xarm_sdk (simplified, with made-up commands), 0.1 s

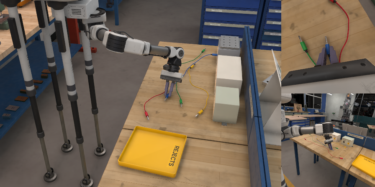R 690 -209 16, -10 -57 -82, -99 17 1, 12. Base. Camera 845 -1646 971, -17 82 -55, 98 20 -1
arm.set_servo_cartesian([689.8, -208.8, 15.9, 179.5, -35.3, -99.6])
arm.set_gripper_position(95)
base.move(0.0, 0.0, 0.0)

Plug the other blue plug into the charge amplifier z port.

arm.set_servo_cartesian([690.5, -207.5, 19.9, 179.5, -35.3, -99.6])
arm.set_gripper_position(0)
